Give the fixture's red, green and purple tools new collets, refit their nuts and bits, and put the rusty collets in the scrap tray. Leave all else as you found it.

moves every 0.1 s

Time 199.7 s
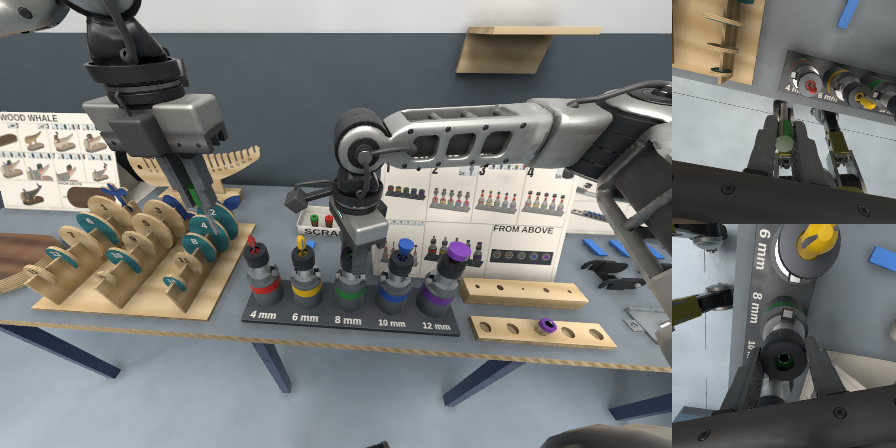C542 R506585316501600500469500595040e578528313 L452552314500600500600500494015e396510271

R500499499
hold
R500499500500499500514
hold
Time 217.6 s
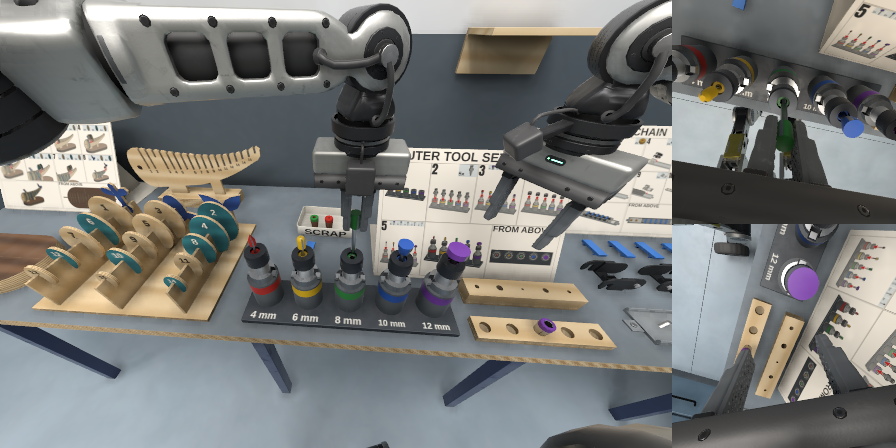C541 R565563312500600500451500587062e620532273 L506564316500600500600500494015e438511290

L499514500
L500511499
L500508500
L500505500
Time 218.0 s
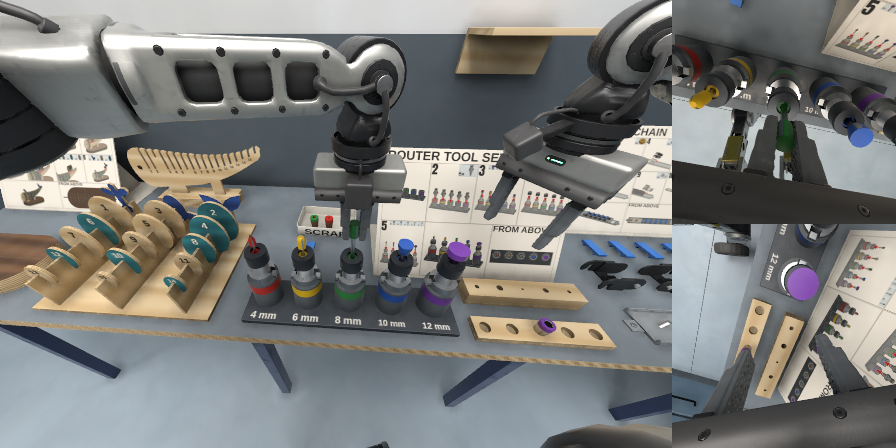C541 R565563312500600500451500587062e620532273 L506569316500600500600500494015e438513291

hold
hold
hold
L500509501
L500519501
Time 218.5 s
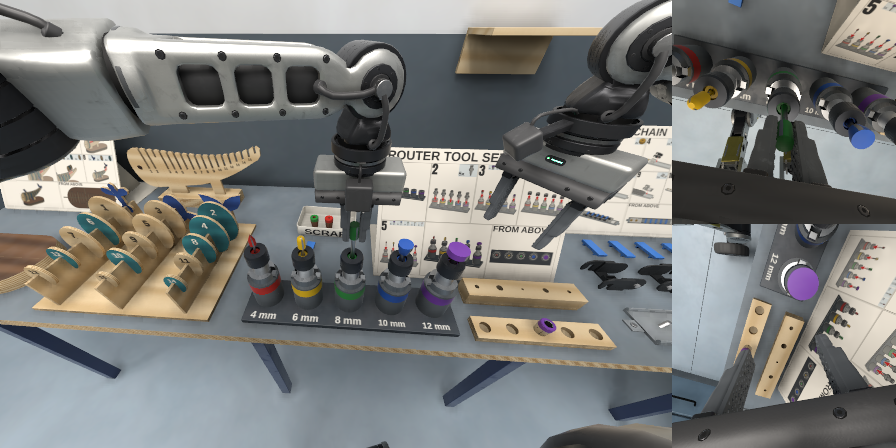C541 R565563312500600500451500587062e620532273 L506571316500600500600500494015e438514291

L500520500
L500514500
L500507500
hold
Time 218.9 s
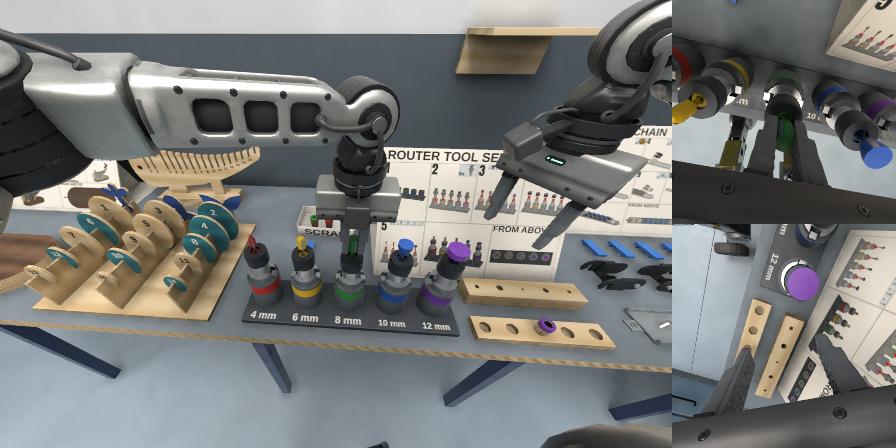C541 R565563312500600500451500587062e620532273 L506577316500600500600500494015e438517292

hold
L500501501500501500521
hold
L500501500500500500500
